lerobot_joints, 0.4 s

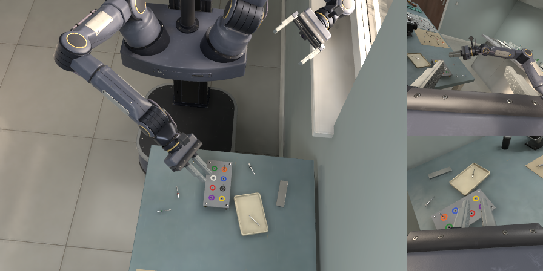R joints 8 68 49 79 118 -19 -8, 623 127 110, 41 71 -57, 87 -49 0, 19. L joints -1 -24 -63 122 51 86 80, 273 344 318, 73 -68 -7, -60 -69 41, 110. Torso joints 518. Camera 1257 160 1396, -51 -3 -86, -10 100 2
{"right_j1.pos": 8.3, "right_j2.pos": 68.1, "right_j3.pos": 48.8, "right_j4.pos": 79.4, "right_j5.pos": 118.4, "right_j6.pos": -19.2, "right_j7.pos": -7.6, "right_grip.pos": 17, "left_j1.pos": -1.3, "left_j2.pos": -23.5, "left_j3.pos": -62.8, "left_j4.pos": 121.5, "left_j5.pos": 51.1, "left_j6.pos": 86.1, "left_j7.pos": 80.2, "left_grip.pos": 100, "t1.pos": 518.3}

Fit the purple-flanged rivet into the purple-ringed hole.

{"right_j1.pos": 7.3, "right_j2.pos": 60.9, "right_j3.pos": 49.7, "right_j4.pos": 82.8, "right_j5.pos": 122.0, "right_j6.pos": -28.1, "right_j7.pos": -5.5, "right_grip.pos": 73, "left_j1.pos": -1.3, "left_j2.pos": -23.5, "left_j3.pos": -62.7, "left_j4.pos": 121.5, "left_j5.pos": 51.2, "left_j6.pos": 86.0, "left_j7.pos": 80.2, "left_grip.pos": 100, "t1.pos": 518.1}
